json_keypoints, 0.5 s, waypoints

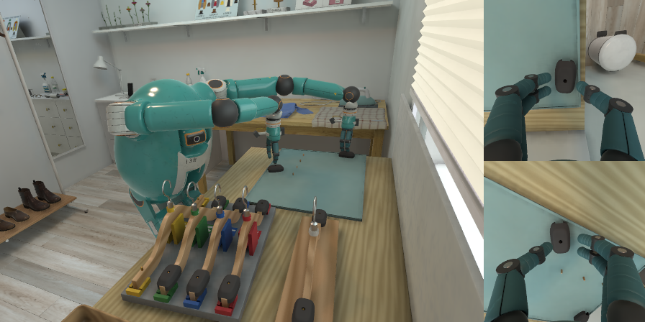R 357 234 66, -4 4 -100, -66 75 6, 38, tips 0 -27 144, 12 28 146, -12 28 146. L 587 506 56, 0 -3 -100, -5 100 -3, 38, tips 0 27 144, 12 -28 146, -12 -28 145. Base. Camera 917 -783 563, -53 75 -40, 83 56 -7
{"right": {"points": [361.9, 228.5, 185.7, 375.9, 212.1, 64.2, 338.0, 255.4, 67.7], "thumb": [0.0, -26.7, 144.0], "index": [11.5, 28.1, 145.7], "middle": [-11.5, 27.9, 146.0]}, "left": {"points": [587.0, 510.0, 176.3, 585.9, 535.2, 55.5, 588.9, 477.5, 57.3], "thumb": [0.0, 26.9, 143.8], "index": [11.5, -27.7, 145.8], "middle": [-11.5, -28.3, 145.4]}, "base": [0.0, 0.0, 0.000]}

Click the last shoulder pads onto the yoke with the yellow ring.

{"right": {"points": [370.6, 227.3, 169.0, 387.4, 207.7, 47.2, 344.0, 257.2, 51.2], "thumb": [0.0, -32.1, 145.7], "index": [11.5, 30.5, 145.9], "middle": [-11.5, 31.2, 146.6]}, "left": {"points": [590.1, 507.1, 149.5, 587.9, 537.2, 28.6, 591.3, 470.3, 30.4], "thumb": [0.0, 33.1, 145.5], "index": [11.5, -31.0, 146.8], "middle": [-11.5, -31.4, 146.4]}, "base": [-0.2, 0.4, 0.000]}
